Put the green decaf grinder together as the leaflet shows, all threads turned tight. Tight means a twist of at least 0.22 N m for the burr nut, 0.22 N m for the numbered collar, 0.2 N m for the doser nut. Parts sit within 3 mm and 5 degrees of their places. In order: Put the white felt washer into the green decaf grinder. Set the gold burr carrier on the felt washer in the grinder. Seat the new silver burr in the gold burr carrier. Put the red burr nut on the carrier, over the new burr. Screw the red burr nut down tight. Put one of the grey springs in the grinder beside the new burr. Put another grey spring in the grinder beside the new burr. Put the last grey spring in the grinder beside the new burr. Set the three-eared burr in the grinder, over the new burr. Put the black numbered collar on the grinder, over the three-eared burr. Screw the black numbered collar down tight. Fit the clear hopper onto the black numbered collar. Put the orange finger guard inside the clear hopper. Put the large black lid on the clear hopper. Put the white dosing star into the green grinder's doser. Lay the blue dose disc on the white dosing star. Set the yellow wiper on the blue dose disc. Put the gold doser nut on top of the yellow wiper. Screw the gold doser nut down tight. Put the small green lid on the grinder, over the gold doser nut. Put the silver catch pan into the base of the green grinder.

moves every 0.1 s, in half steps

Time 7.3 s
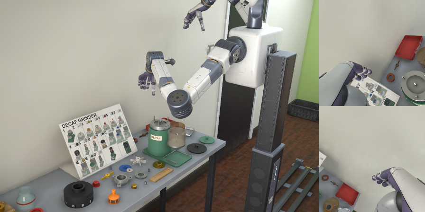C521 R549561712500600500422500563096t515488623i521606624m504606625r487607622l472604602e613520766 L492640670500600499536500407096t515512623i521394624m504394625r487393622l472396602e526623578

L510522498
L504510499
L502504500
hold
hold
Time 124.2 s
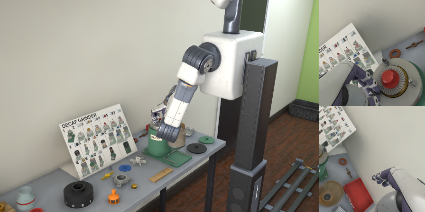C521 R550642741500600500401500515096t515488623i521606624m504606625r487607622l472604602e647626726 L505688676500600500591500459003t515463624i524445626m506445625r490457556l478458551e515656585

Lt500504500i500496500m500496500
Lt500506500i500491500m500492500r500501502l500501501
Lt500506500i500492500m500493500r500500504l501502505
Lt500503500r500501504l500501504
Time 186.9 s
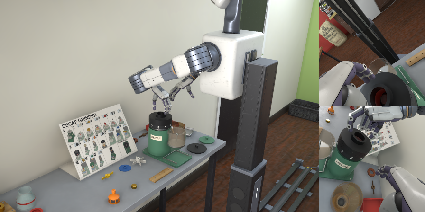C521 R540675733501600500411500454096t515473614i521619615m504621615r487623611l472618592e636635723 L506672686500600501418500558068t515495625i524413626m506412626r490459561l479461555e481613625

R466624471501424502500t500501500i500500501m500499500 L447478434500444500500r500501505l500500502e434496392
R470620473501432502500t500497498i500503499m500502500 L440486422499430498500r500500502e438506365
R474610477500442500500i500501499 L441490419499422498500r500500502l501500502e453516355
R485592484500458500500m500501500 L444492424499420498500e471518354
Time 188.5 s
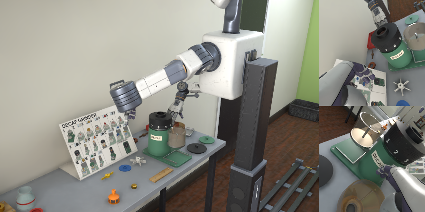C521 R533708726500600500452500412096t515472613i521621614m504622615r487623611l472618592e614642720 L466667634500600500485500401067t515494625i524413626m506412626r490459566l478461560e475600533

L443500425500430500500
L450502435500444500500
L461502452500460500500
L475502469500476500500
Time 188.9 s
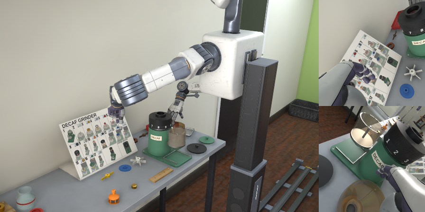C521 R533708726500600500452500412096t515472613i521621614m504622615r487623611l472618592e614642720 L457667622500600500521500402067t515494625i524413626m506412626r490459566l478461560e480590523

hold
hold
hold
R500518500
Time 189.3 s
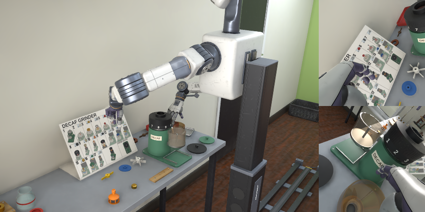C521 R533708726500600500452500412096t515472613i521621614m504622615r487623611l472618592e614642720 L455668619500600500528500404067t515494625i524413626m506412626r490459566l478461560e481589522

R499534498500498500500t500503502i500495504m500494504r500493505l500494505
R500542497t500512507i500488508m500488508r500487508l500488509
R499534498t500512507i500488508m500488508r500487508l500488509
R500522500i500487507m500488506r500488506l500492506
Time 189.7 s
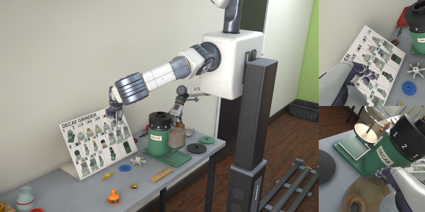C521 R533715726500600500453500412096t515479619i521612621m504611623r487611619l472603603e611643718 L455668619500600500528500404067t515494625i524413626m506412626r490459566l478461560e481589522

Rt500501501i500498501m500501499r500496503l499501500
Rt500500499i500497500m500502498r500499501
Rt500506501i500495501m500501498
Rt501508502i500494502m500497500r500498500l500501499
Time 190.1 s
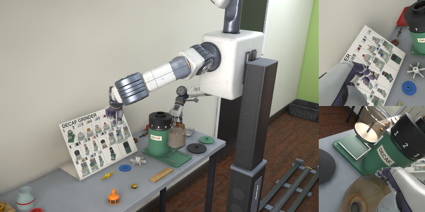C521 R533716726500600500453500412096t515481619i521611621m504612622r487608621l472604602e611643718 L455668619500600500528500404067t515494625i524413626m506412626r490459566l478461560e481589522

Ri500493503m500495502r500497501 L500500500
Rt500509503i499490504m500494503l500499501
Ri499489504
Rt498508502
R500502500r501497501
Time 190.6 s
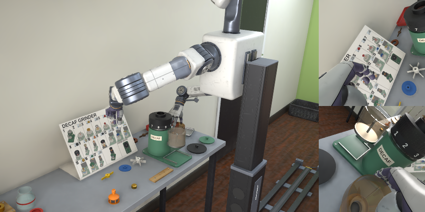C521 R533716726500600500453500412096t516482620i521612621m504611623r487608621l472603603e611643718 L455668619500600500528500404067t515494625i524413626m506412626r490459566l478461560e481589522

R500494500
R500482500
R500456500500504500500
R499430498500510500500
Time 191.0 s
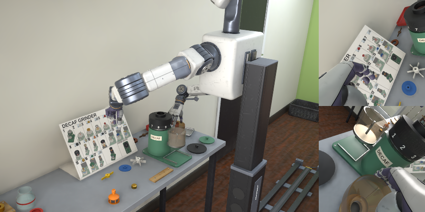C521 R533712726500600500452500412096t516483620i521612621m504611623r487608621l472603603e613643719 L455668619500600500528500404067t515494625i524413626m506412626r490459566l478461560e481589522

R498402497500520500500t497507502i500488504r501496501
R497382493500530500500
R491370489500538500500
R488372482500542500500
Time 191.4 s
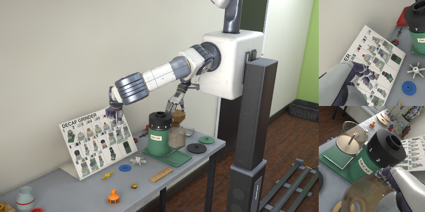C521 R532691725500600500437500422096t515482620i521611621m504611623r487608621l472603603e621640722 L455668619500600500528500404067t515494625i524413626m506412626r490459566l478461560e481589522

R480372472500546500500
R477378462499548498500
R470382453497550500500
R464390442498550501500e471510495
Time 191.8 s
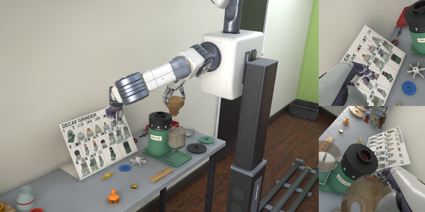C521 R528667718500600500416501446096t515482620i521611621m504611623r487608621l472603603e624638724 L455668619500600500528500404067t515494625i524413626m506412626r490459566l478461560e481589522

R454400429498550501500e446520487
R447414417500550500500m501496501e421526478
R438436406499546498500e404528469
R434458399500542500500e395530456
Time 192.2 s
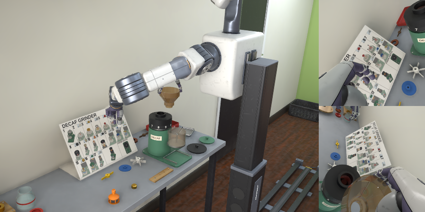C521 R518650703500600500403500476096t515482620i521611621m504611623r488608621l472603603e611642720 L455668619500600500528500404067t515494625i524413626m506412626r490459566l478461560e481589522

R438484404500536500500
R445506416500530500500
R463522445500518500500
R482528471498510501500
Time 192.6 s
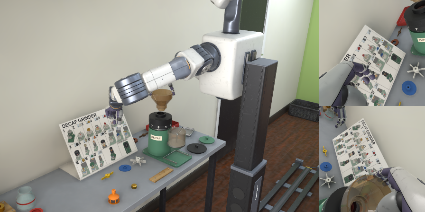C521 R507649687500600500400500496096t515482620i522611621m505611623r488608621l472603603e596647710 L455668619500600500528500404067t515494625i524413626m506412626r490459566l478461560e481589522

R497520493
hold
hold
R500500500
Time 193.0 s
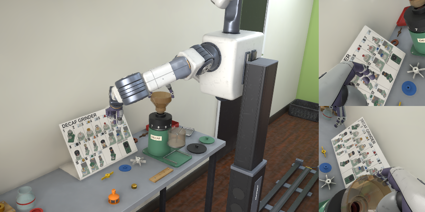C521 R507652686500600500400500498096t515482620i522611621m505611623r488608621l472603603e597648709 L455667619500600500528500404067t515494625i524413626m506412626r490459566l478461560e481589522

hold
R500502497
R502502496502500499500t498507501i499488504m500496500r501495501
R502504496
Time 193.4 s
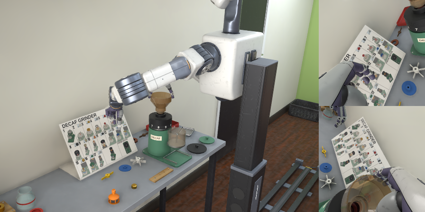C521 R507652685500600500400500498096t515482620i522611621m505611623r488608621l472603603e597648708 L455668619500600500528500404067t515494625i524413626m506412626r490459566l478461560e481589522

R500506497
R500510500
R500510500
R500510500
